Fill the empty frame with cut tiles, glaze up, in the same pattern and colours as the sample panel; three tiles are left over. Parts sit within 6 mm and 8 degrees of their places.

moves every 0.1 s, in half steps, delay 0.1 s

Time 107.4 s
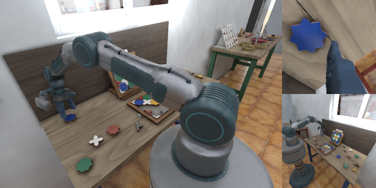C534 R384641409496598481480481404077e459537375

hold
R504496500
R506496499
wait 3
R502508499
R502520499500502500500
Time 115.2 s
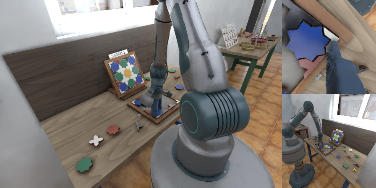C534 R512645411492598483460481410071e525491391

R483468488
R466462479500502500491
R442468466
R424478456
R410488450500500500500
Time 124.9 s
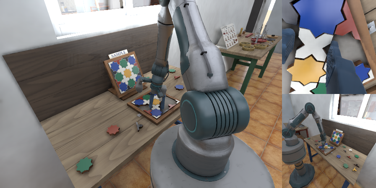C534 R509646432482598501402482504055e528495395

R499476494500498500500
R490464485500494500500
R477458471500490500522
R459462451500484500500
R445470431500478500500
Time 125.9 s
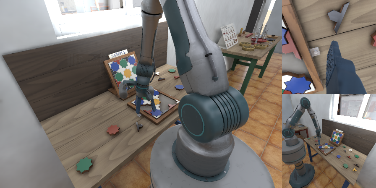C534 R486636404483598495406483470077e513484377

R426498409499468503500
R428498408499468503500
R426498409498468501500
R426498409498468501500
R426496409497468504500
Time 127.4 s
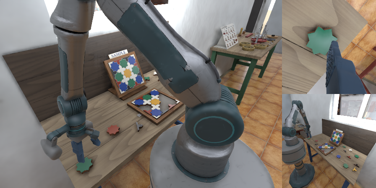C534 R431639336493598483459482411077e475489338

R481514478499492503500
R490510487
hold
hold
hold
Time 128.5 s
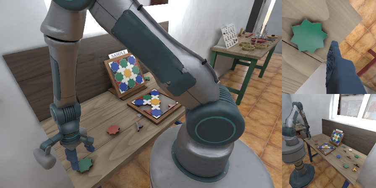C534 R429641333493598482462481410077e472491337

hold
R504500498
R502510499
R501522497
R501530497500502500500
R502530499
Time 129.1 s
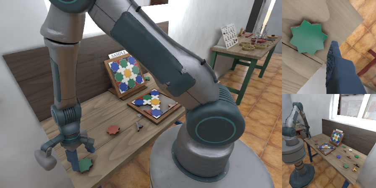C534 R429645333493598482462481410077e470494337

R504522498
R502512499
R502506499
hold
hold
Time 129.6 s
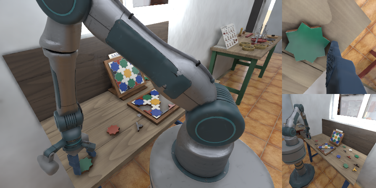C534 R429650333493598482461481410077e467497338

hold
R502498499500500500477
hold
hold
hold
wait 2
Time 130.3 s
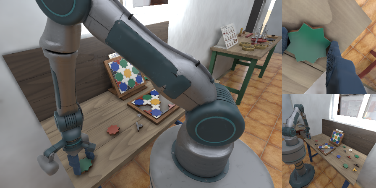C534 R428650333493598482461481410064e467498338

R504492498
R504482498
R508466503
R513452509
R529448524
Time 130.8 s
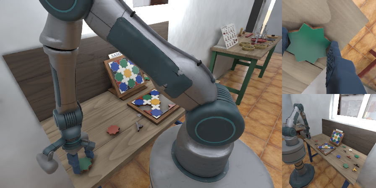C534 R429645333492598482461481410064e471493338

R548452541
R567464557
R579476569
R583488573
R584496575
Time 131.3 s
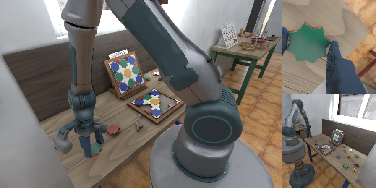C534 R444636347492598482461480410064e484484347

R586500574
R587500576
R587500576
R587500576
R586500574
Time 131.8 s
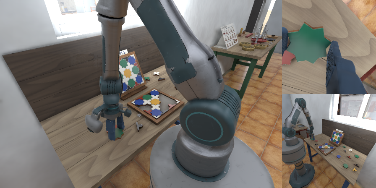C534 R465636368492598482461480410064e496483362

R586498574
R586498574
R587500576
R587500576
R585500577
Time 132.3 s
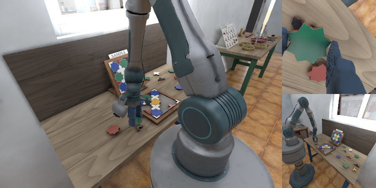C534 R487636388492598482461480410064e511483374

R585500577
R585500577
R585500577
R585500577
R581504572
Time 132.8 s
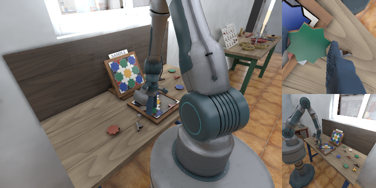C534 R509636408492598482461480410064e526486384

R571508566
R559514554
R544518541502502499500
R528516527
R515512513
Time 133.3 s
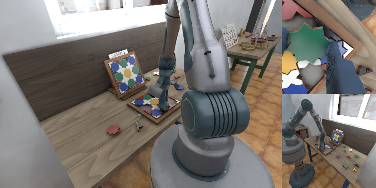C534 R525639423492598482460480410064e535491392

R507506506
R500502500
hold
hold
hold
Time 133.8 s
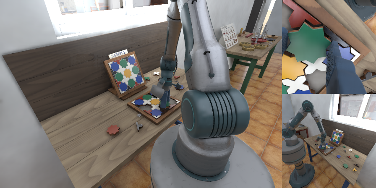C534 R526641424492598483460481410064e536492393

hold
hold
R496498497
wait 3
R500502496
R500506496
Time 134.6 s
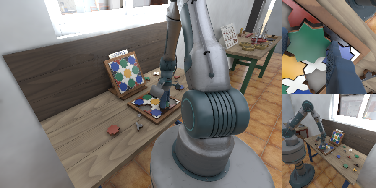C534 R526641424492598483460481410064e535493394

R501510497
R499510498
R499508498
R499506498
R499504498
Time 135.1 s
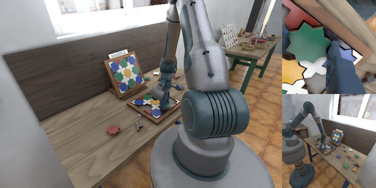C534 R526644424492598482460481410064e535494395

R498502496
hold
R500498496500500500510
R501498497500500500506
hold
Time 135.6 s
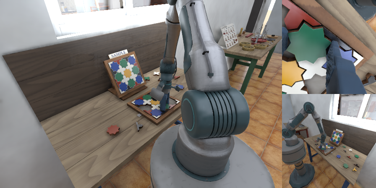C534 R526645424492598482460481410067e535495396

hold
R499496498
R499486498
R499472498
R498458496
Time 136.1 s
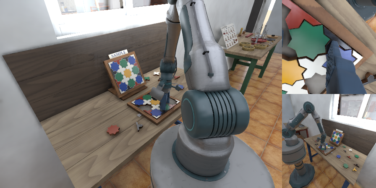C534 R526642424492598482460481410070e535493394

R498454496
R499462498
R499474498
R499486498
hold
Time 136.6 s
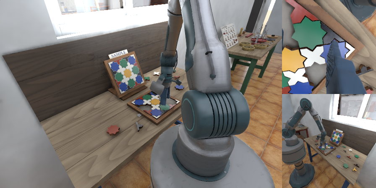C534 R526634424492598483460481410070e536488389

hold
hold
B501499500
B502494500
B504487500
B507479500
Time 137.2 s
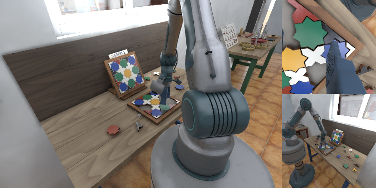C534 R527634425492598483460481410070e538488391

B510472500
B512465501
B514459501
B516453500
B518448500
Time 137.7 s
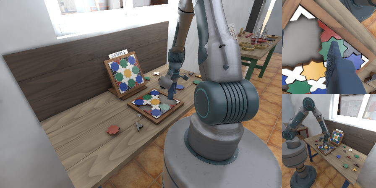C534 R542634439492598483460481410070e552488404

B520443500
B521439501
B522436501
B523433500
R501498497 B524431500
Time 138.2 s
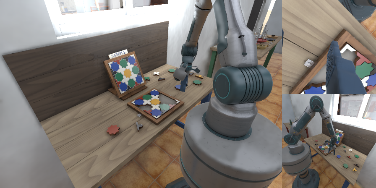C534 R567634462492598483461481410070e577488427

B525429501
B525429501
B524430500
B524431500
B523433501
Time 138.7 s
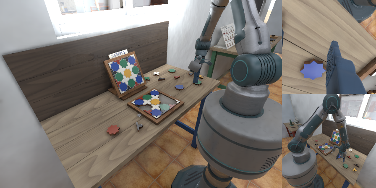C534 R596634489492598482461481410070e606488454

B522436501
B521439500
B520443500
B518448501
B516453501
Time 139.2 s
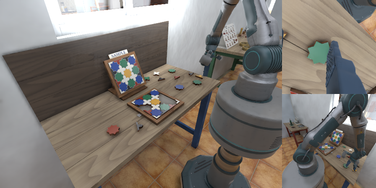C534 R620635511492598482461481410070e630488476

B514459500
B512465500
B510472500
B507479500
B505486500
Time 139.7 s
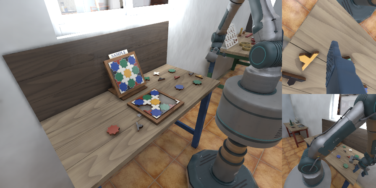C534 R634634524492598482461481410070e643488488

hold
hold
hold
hold
hold
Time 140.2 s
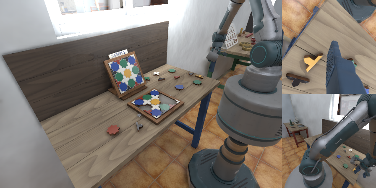C534 R634634524492598482461481410070e645488490

R491498500500500500491
R477498502500498500500
R461498507
R448498511500498500500
R430500516500496500500
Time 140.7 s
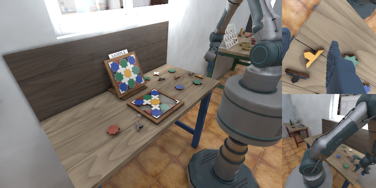C534 R627634526493598482462481409061e640489490

R416500518500494500500
R406500520501494502500
R400498523501494502500
R397500525501494502500
R396500523501494502500
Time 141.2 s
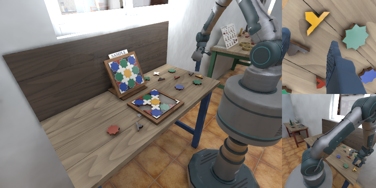C534 R603635532494598482467481408061e626494492

R396500523501494502500
R397500525503494501500
R397500525501494502500
R397500525501492502500
R397500525501492502500
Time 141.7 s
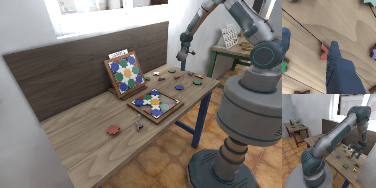C534 R575636539495598482473481406061e611503493

R398500524501494502500
R398500524501494502500
R399500526501494502500
R399502526501494502500
R401506525501494502500
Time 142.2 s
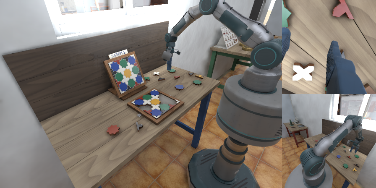C534 R547636545497598481479481404061e597518495

R408512521501494502500
R421516520501496502500
R441516515501496502500
R456514510
R474508506
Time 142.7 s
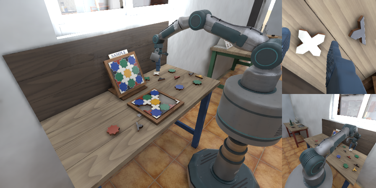C534 R528640550498598481483481403061e587537497

R486504504
R496500502501498502500
hold
R504496498501500502500
hold
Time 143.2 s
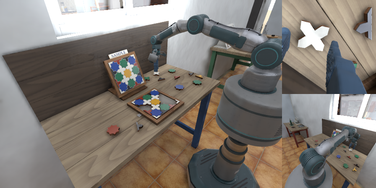C534 R526641551497598481483481403061e586540497

hold
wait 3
R506496499
hold
hold
hold
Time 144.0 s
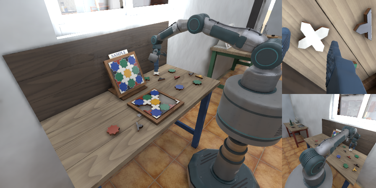C534 R526641551497598481483481403061e586539497

R504510498
R505522496502500499500
R503530496
R503528496
R504524498
R504514498
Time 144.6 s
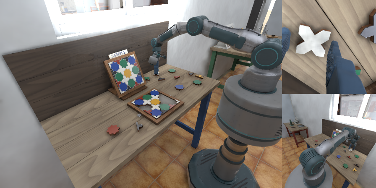C534 R526648550497598482483482403061e586544498

hold
R504500498
hold
R502498499500500500478
hold
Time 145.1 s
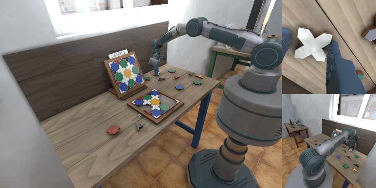C534 R526650551497598482483482403061e585544498

hold
R504496498
hold
hold
hold
hold
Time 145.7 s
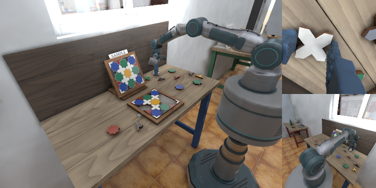C534 R526650551497598482483482403050e585545498

R504492498
R503482496
R503466492
R503450483
R503442463500498500500
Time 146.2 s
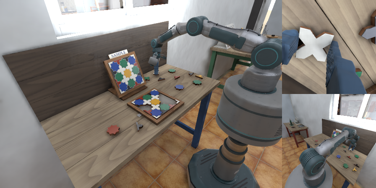C534 R526646550497598482483482403049e586539497

R504448434500496500500
R504462410
R505474394500496500500
R506486387498496501500
R505492385497496499500
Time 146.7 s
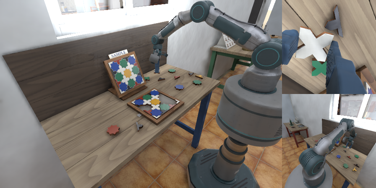C534 R527636529497598483486483402049e586517484

R505496385497496499500
R505496385500496500500
R505496385500496500500
R505496385498496501500
R505498385497496499500
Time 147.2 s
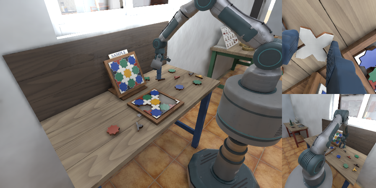C534 R528636499498598483490483402049e584504469

R505496385497496499500
R504496383498494501500
R504496383
R505496385500496500500
R505498385500496500500
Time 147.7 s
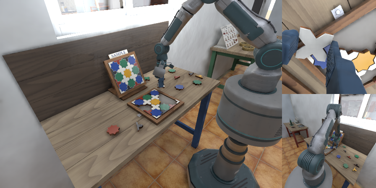C534 R529636468499598482493482402049e582496453

R505502389498496501500
R504506401498496501500
R504510420
R503514441497498499500
R503516461
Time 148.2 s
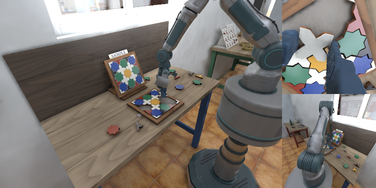C534 R529638443499598482496482402049e579495441

R502512477
R502506490
R503500496
hold
hold
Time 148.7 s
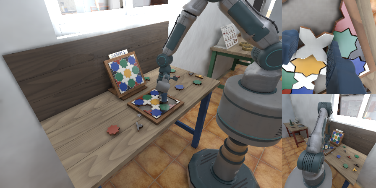C534 R530641439500598481497481402049e578496440

hold
R503502496
R503506496
R503512496
R504512498
R502512499
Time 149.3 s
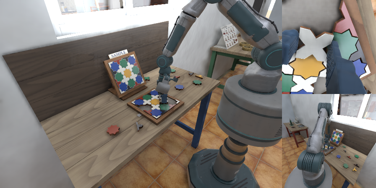C534 R530644438500598481497481402049e576498440

R502508499501498502500
R502506499
R503502496
hold
R504498498500502500510
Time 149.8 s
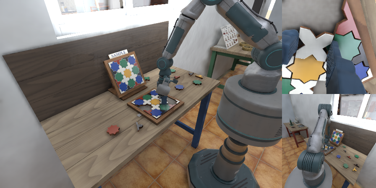C534 R529645438499598482498482402049e575499440

R502498499500500500506
R502498499500500500500
hold
R504496498
R504488498
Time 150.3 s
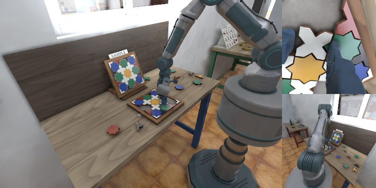C534 R530646438500598482497482402055e575499440

R505476502
R514466511
R528460522500502500521
R547466538500506500500
R562474552500506500500
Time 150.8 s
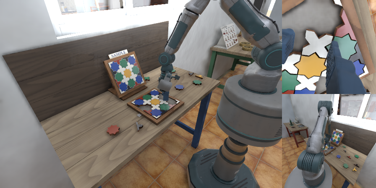C534 R535638442499598482495482402060e582492442

R577484563500508500500
R582490570500508500500
R584496571502508499500
R584498571502508499500
R584498569502508499500
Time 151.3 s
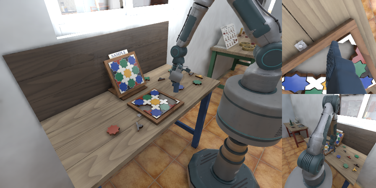C534 R555636461497598482489481402076e593487454

R586498570499508498500
R584498571501510497500
R584500571502510499500
R584500571502508499500
R585498572502508499500
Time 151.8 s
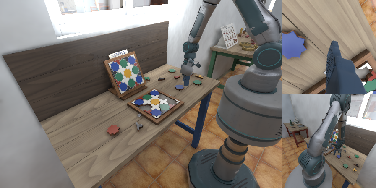C534 R577636480495598481481481404076e606485467

R585500572501508497500
R584502569501508497500
R577506563502508499500
R567510557502506499500
R552516544501504497500
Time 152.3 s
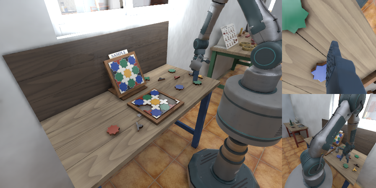C534 R597637497494598481474480405076e619486479

R537518531501504497500
R522516518
R512510507
R504504503
hold
